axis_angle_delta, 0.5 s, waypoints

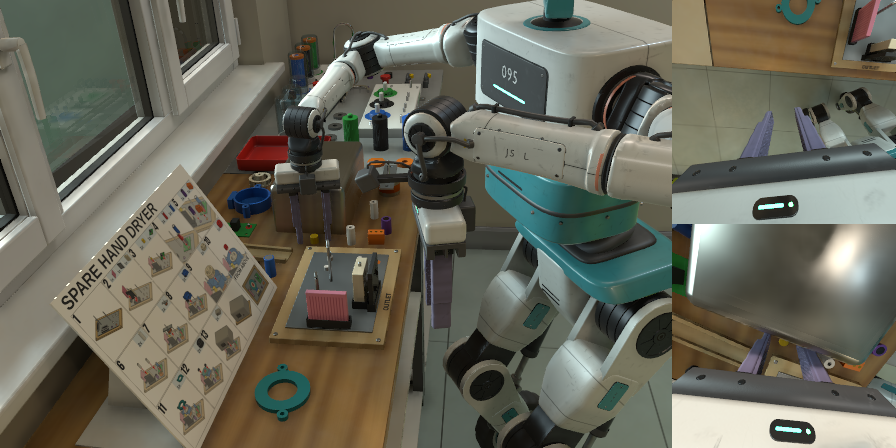R 434 -282 16, 0 0 -100, -97 26 0, 48. L 399 271 198, 0 0 -100, -26 -97 0, 40. Base. Camera 712 955 764, -22 -84 -50, -95 30 -8

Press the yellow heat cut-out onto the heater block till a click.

right position: 0.0 0.0 -0.1; rotation: -0.40 -0.06 0.91 0.1; gripper: 0.2
left position: 0.0 0.0 0.0
base: 0.0 0.0 0.0
